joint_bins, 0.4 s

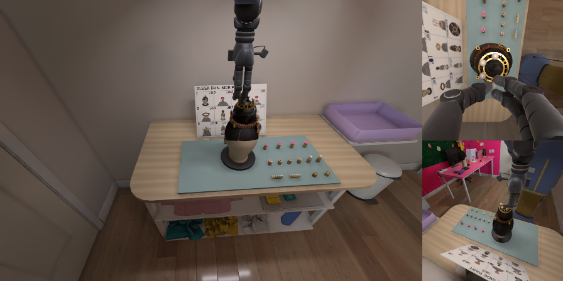R joints 132 11 -119 94 -69 43 -27, 747 30 366, -5 -1 -100, -96 -26 5, 0, tips 0 -11 176, 15 11 178, -15 8 177. Torso joints 584. Base. Camera 138 14 658, 73 15 -66, 20 -98 0

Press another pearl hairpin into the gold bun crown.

127 128 128 129 129 126 129 0 128 130 128 128 126 128 128 127 127 128 128 128 128
